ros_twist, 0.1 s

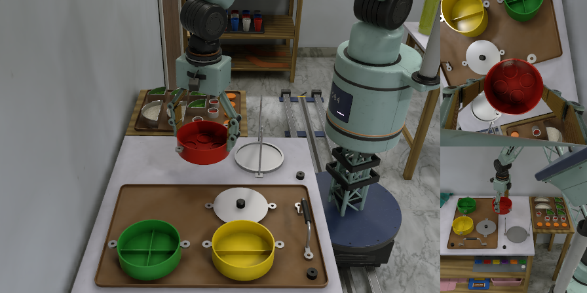R 741 194 154, 3 1 -100, 68 -73 1, 148. Base. Camera 1088 1148 867, -31 -75 -59, -92 38 0

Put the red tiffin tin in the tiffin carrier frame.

twist: {linear: {x: -0.182, y: -0.118, z: 0.073}, angular: {x: -0.06, y: -0.01, z: 1.13}}
gripper: {position: 0.138}
cmd_vel: {linear: {x: 0.000, y: 0.000}, angular: {z: 0.00}}
